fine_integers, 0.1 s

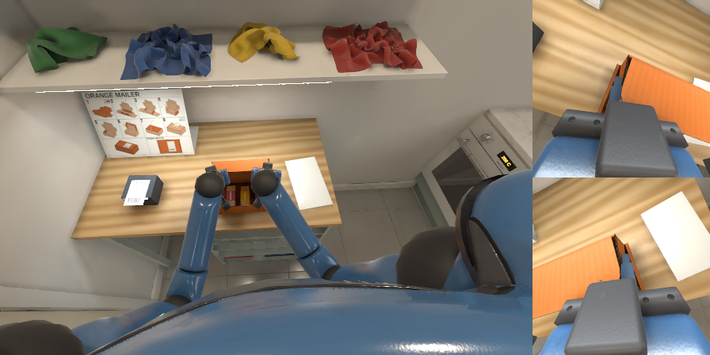R 532 -109 170, 63 -16 -76, -31 -95 -6, 6. L 555 78 171, 63 2 -78, 9 -100 5, 2. Base. Camera 102 -14 854, 51 -11 -85, -21 -98 0
53221,-10895,17003,28554,-4920,10603,622,55456,7831,17070,29413,1516,10469,201,0,0,0

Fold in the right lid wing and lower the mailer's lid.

50578,-10962,14876,27203,-4484,13810,0,52827,8383,14937,27683,1156,13719,0,11,-1,1
